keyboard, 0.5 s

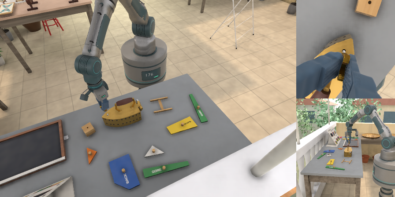R -243 642 525, 0 100 0, -60 0 80, 7. Base. Camera 793, -3 75 66, 100 4 0

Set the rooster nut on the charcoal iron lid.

> d2 f1 x7
